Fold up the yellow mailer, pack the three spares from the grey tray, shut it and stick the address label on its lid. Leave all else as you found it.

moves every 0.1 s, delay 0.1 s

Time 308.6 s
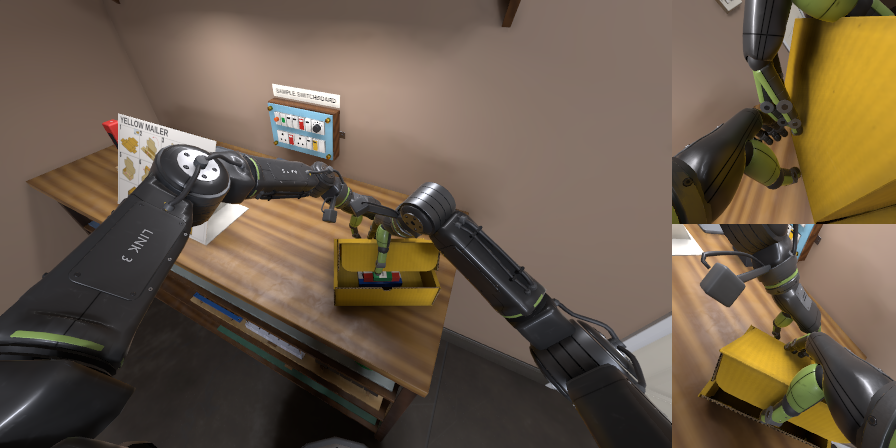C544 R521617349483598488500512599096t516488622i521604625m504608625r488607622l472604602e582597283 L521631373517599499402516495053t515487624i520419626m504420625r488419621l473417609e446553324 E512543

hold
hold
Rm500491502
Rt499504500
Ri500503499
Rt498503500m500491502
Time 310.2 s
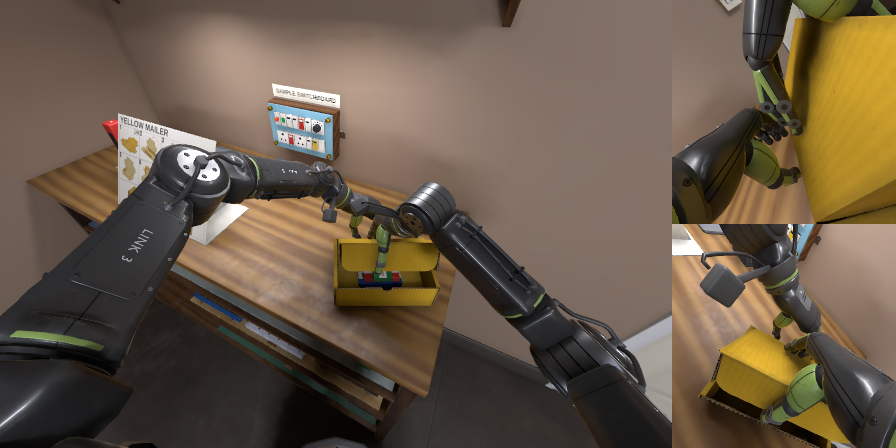C544 R521617349483598488500512599096t516490623i521605625m504607625r487607621l472604602e582597283 L521631373517599499402516495053t515487624i520419626m504420625r488419621l473417609e446553324 E512543

hold
Ri500501500m500488502r499496502
Rt498504500
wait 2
Ri500499500
Rm500488502
Rt498502501r500496501
Rm500487502
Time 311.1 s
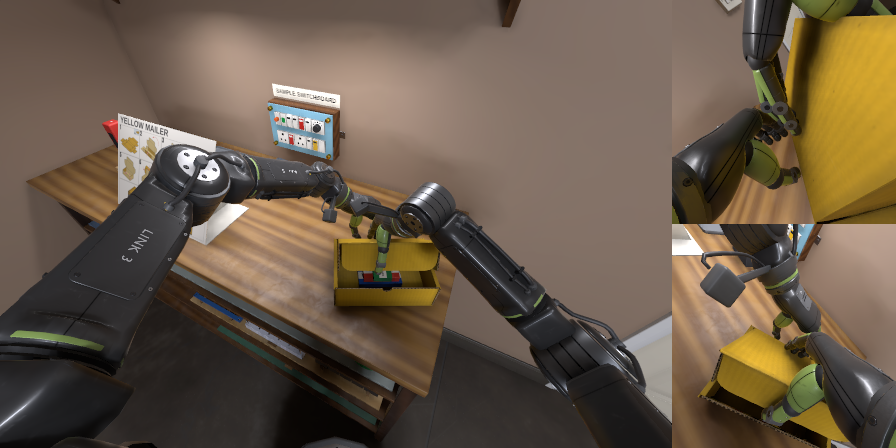C544 R521617349483598488500512599096t515491622i521605624m504607625r487607622l472604602e582597283 L521631373517599499402517495053t515487624i520419626m504420625r488419621l473417609e446553324 E512543

hold
hold
Rr499496500
Rt499504501
hold
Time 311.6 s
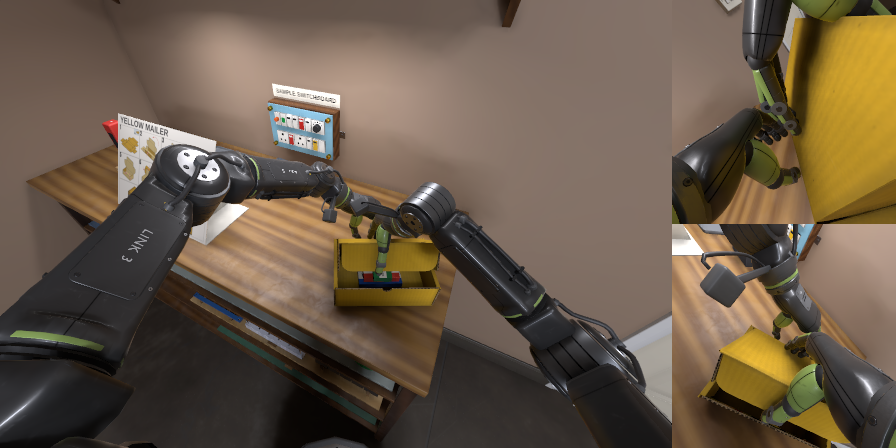C544 R521617349483598488500512599096t515489622i521605624m504607625r488607622l472604602e582597283 L521631373517599499402517495053t515487624i520419626m504420625r488419621l473417609e446553324 E512543

Rm501487501r500496501
hold
hold
R500500497500500501500t500508503i500488501m500494501r500497501l500494503
R499494497503500501500t500507502i500483501m500498501r500498501l500491505
R499493496504500500500i500493502l500495503
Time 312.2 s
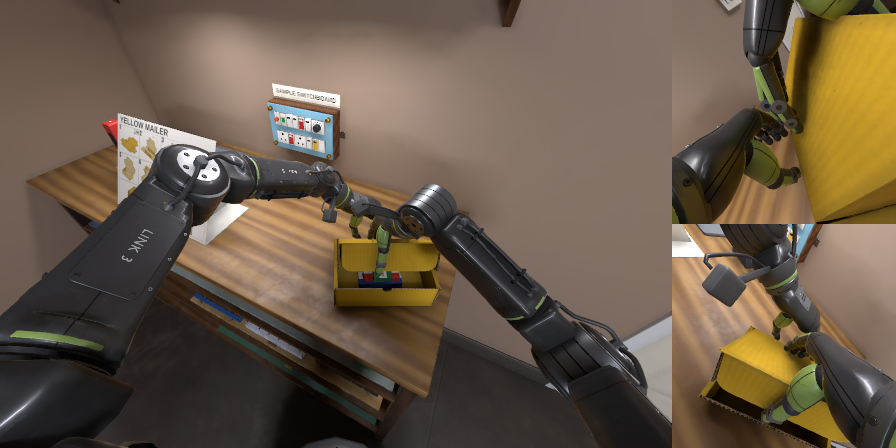C544 R521617349483598490500510599096t515490623i521603624m504606625r487606621l472603603e582597283 L521631373517599499402517495053t515487624i520419626m504420625r488419621l473417609e447553324 E512543

R500494495505500500500t501514502i500499501m500498500
R500494494505500500500
R500495495505500500500i500498501
R500496495506500500500t499504500i500495501m500499500 L500499499
R500496495507500500500t499503500m500499500l501500500
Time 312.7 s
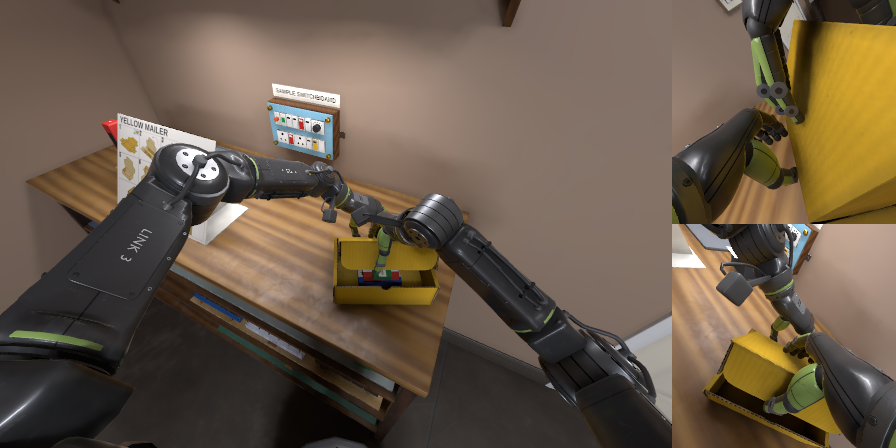C544 R521614347483598501500499600084t516501625i521598626m504603625r488605622l472597606e585599280 L521631373517599499402517495053t515487624i520419626m504420625r488419621l473417609e446553324 E512543

R500495494508500500500
R500496494508500500500t500504500i500497500m500498500l500499500
R500496494508500500500t500505500i500499500
R500496494508500500500t500505500i500499500
R500497495506500500500t500505500i500499500m500498500l500499501
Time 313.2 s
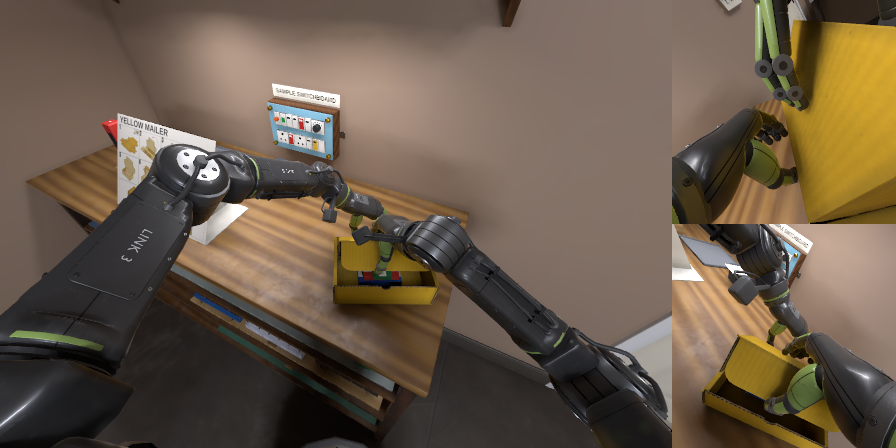C544 R521612345483597514500486599079t515503625i521594626m504601625r488605622l473595606e588602276 L521631373517599499402517495053t515487624i520419626m504420625r488419621l473417609e446553324 E512543

R500498497504500500500t500505500i500498500
R499499498i500498500m500498500l500498501
Rt500505500i500497500m500498500l500498501
Rm500498500l500498501
Rt500505500i500497500m500498500
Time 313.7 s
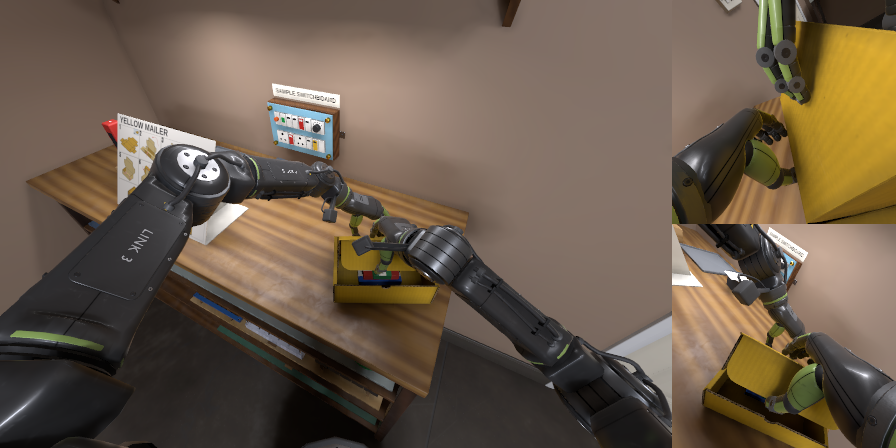C544 R521611344483596520500479598074t516506625i521593626m504598625r488605622l472594608e589603274 L521631373517599499402516495053t515487624i520419626m504420625r488419621l473417609e446553324 E512543

Ri500496500m500498500
Rt500505500l500499500
Rt500505500i500495500m500498500
R499500499l500499500
Rt500505500
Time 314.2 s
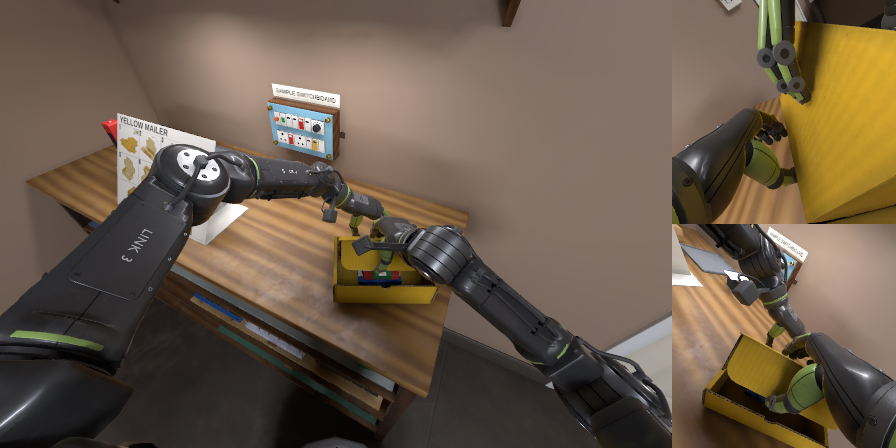C544 R521611344483596520500479598071t515507625i521592625m504596625r488605622l472591608e589603274 L521631373517599499402516495053t515487624i520419626m504420625r488419621l473417609e446553324 E512543

Rt500506500i500495500m500499500l500499501
hold
Rm500498500l500498501
Rt501505500i500494501
R500500500499500500500
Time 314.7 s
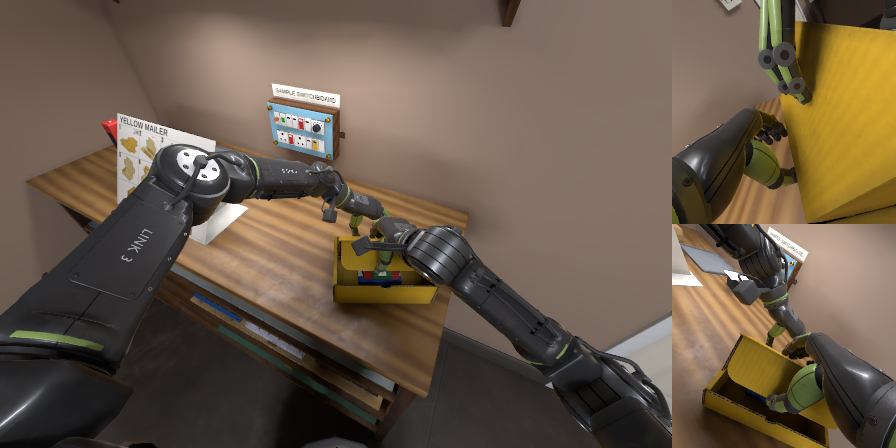C544 R521612344483596520500479598069t515509625i521591625m504594625r488605622l472590609e589603274 L521631373517599499402516495053t515487624i520419626m504420625r488419621l473417609e446553324 E512543

R500502502498500500500
R501503505497500500500t500505500
R502504506496500500500t500506500i500497500
R502506504497500500500
R501508501m500499500
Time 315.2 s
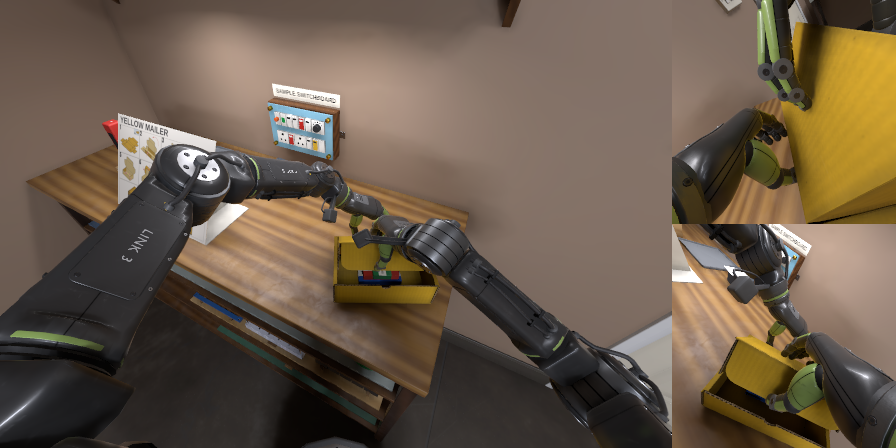C544 R521613346482597516500484599066t516509625i521588626m504593625r488605622l472589609e588603275 L521631373517599499402517495052t515487625i520419626m504420625r488419621l473417609e447553324 E512543

R502510499501500500500l500499500
R502510498502500499500
R501508497502500499500i499497500
hold
hold
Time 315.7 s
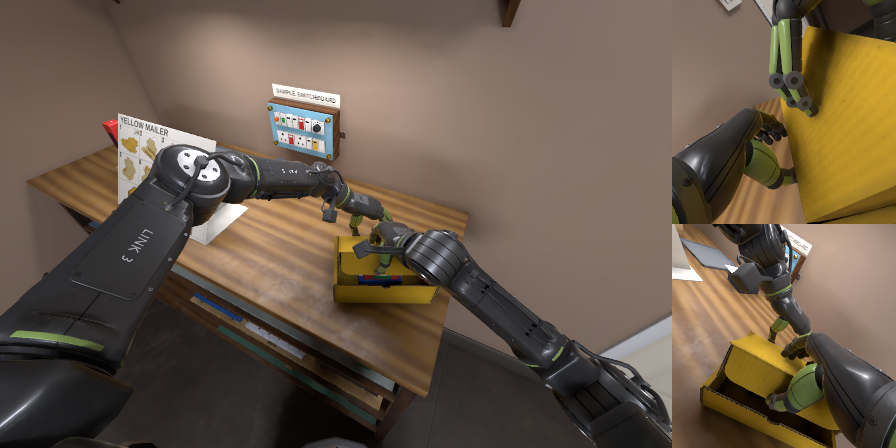C544 R521617346482597519499481598065t516510625i521588626m504593625r488605622l472588609e589605273 L521631374517599499402517495052t515487624i520419626m504420625r488419621l473417609e447553324 E512543

hold
R501505499502501500500t500504499i500498500
R501508497504501500500i500499500e505504492
R501509496504500500500t500503500
R501508496503500500500t500501500i499500500m500501500r500501500
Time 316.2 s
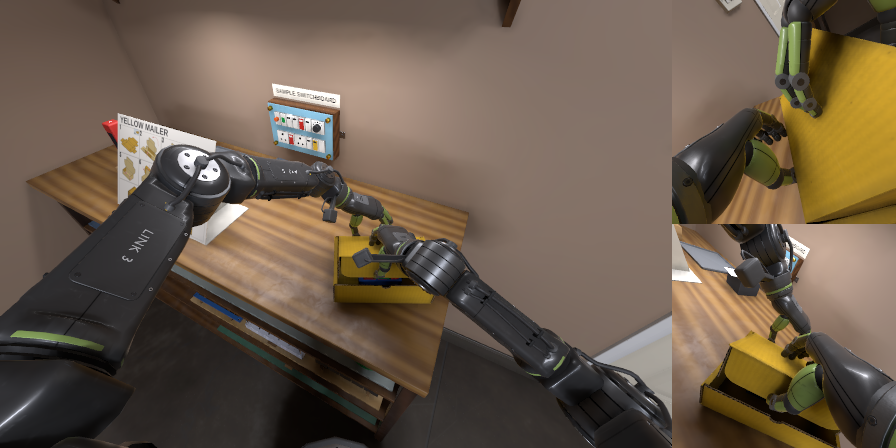C544 R521618346482596523500477597065t516510624i521587625m504593625r488605622l472588609e590606271 L521631373517599499402517495052t515487624i520419626m504420625r488419621l473417609e447553324 E512543

R501508496502500499500
R501507497502500499500t500501500
R501505498r500501500
Rt500504500
Rt501509500i500498500m500499500
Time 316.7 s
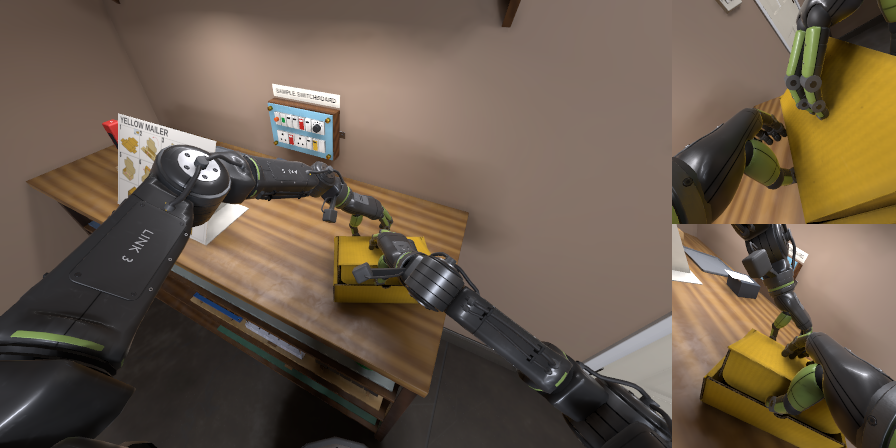C544 R521621344482594528499472596070t515506624i521589625m504594625r487606622l472588609e591608267 L521631374517599499402516495052t515487624i520419626m504420625r488419621l473417609e447553324 E512543

Rt501510500i500497500m500498500
R501501500498501500500r500499500
R503498498492501500500t501507500
R504496495487500500500
R503498490488500500500t500502500
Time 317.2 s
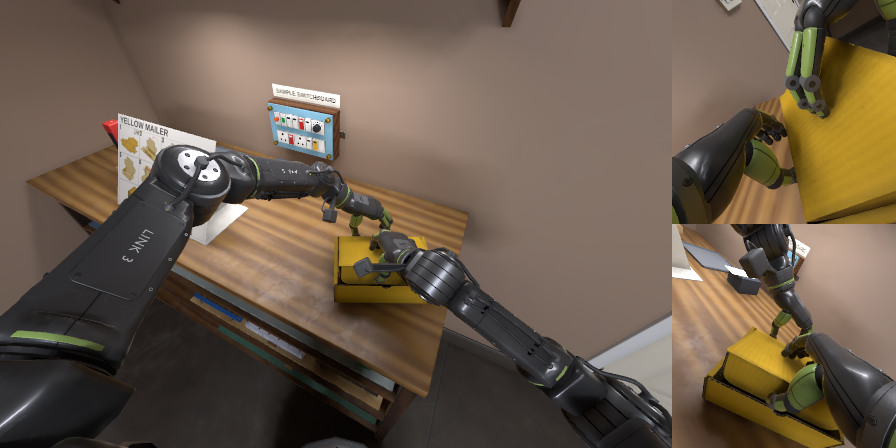C544 R521621344482596524500476597066t516510625i521589625m505595625r488606622l472588609e591607268 L521631374517599499402516495052t515487624i521419626m504420625r488419621l473417609e447553324 E512543

R501502484491500500500t500501500i500498501
R500507483t499501500r500501500l500499500
R500511486498500500500t499494500i500501500m499492500r500486500l500502500
R500512491m499490501
R500509496m499489501
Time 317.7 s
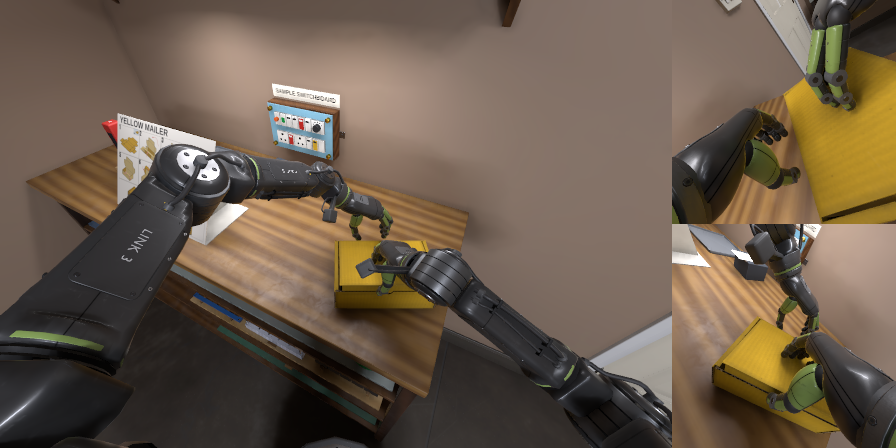C544 R522623337482598511499488599065t516511625i521587626m505595625r488603622l472588609e591607268 L521631373517599499402516495052t515487624i520419626m504420625r488419621l473417609e446553324 E512543

Rm499491501r500494499
R499502499m500493500
hold
R500499499500500500500
hold
Rm500498500
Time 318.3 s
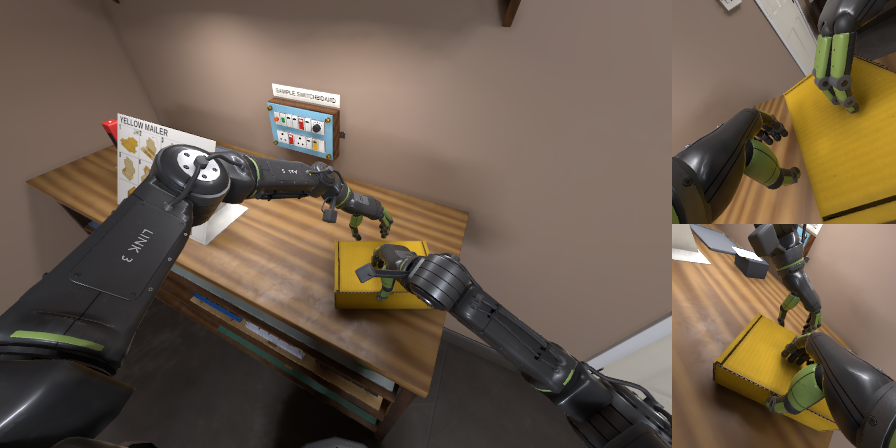C544 R522625336482598511499489599066t515506625i521588625m504585625r488589621l472590609e591608267 L521631373517599499402516495052t515487624i520419626m504420625r488419621l473417609e446553324 E512543

Rm500500499
Rm500501500
Rm500502500
R499500499m500503500
R499501498m500504500
R499504498499500500500
R499507498m500503501
R499507499m500503501
